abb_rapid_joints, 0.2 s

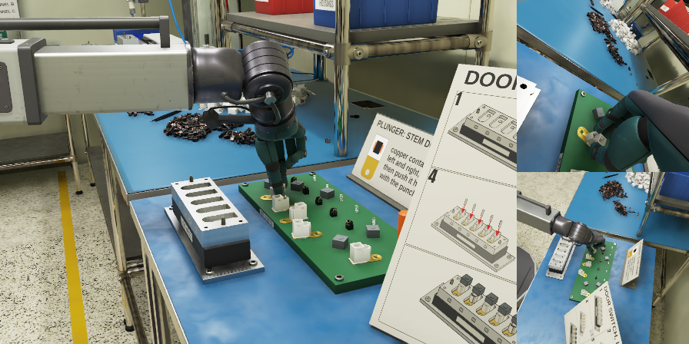R joints 10 88 163 36 -75 -86, 735 -15 38, 12 -6 -99, 38 93 0, 13, tips 16 34 122, 23 62 123, 6 61 123, -8 31 78, -18 32 71. Torso joints 584. Base. Camera 420 -818 368, 31 89 -34, 94 -34 -4
MoveAbsJ [10.1,87.7,162.9,35.7,-74.8,-86.3], vmax, fine, tool0;
g_MoveTo 12.6;
Set_thumb [15.5,34.1,122.2];
Set_index [23.4,62.0,122.7];
Set_middle [6.5,61.5,122.9];
Set_ring [-8.5,31.1,78.1];
Set_little [-18.5,31.8,70.6];
Set_torso [584.2];
Set_base [0.0,0.0,0.0];

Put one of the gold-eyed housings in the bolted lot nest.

MoveAbsJ [10.1,87.9,163.4,35.6,-75.0,-86.2], vmax, fine, tool0;
g_MoveTo 0.0;
Set_thumb [15.5,40.3,119.7];
Set_index [23.4,59.1,122.3];
Set_middle [6.5,58.1,121.4];
Set_ring [-8.5,30.5,74.7];
Set_little [-16.5,30.8,66.6];
